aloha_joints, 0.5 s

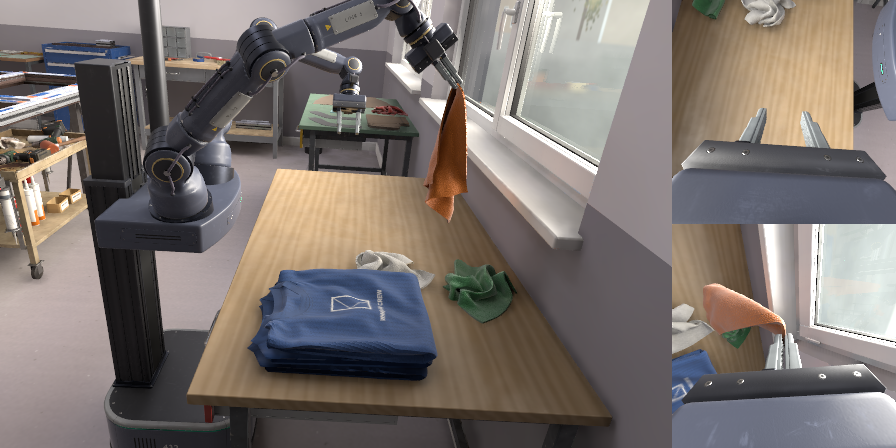R joints -9 43 29 35 -53 70 -72, 721 -159 1298, 71 0 -71, 71 0 71, 3. L joints 30 29 20 76 5 79 -103, 504 279 1070, 1 -58 -82, -100 -1 0, 49. Torso joints 541. Base. Camera 424 -1274 1421, 4 91 -41, 100 -1 7
[0.525, 0.503, 0.345, 1.334, 0.096, 1.378, -1.803, 0.45, -0.152, 0.748, 0.500, 0.606, -0.930, 1.218, -1.253, 0.03, 0.541, 0.000, 0.000, 0.000]

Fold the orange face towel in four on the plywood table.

[0.521, 0.501, 0.345, 1.337, 0.095, 1.375, -1.799, 0.45, -0.146, 0.745, 0.502, 0.610, -0.927, 1.213, -1.254, 0.00, 0.541, -0.004, 0.072, 0.001]
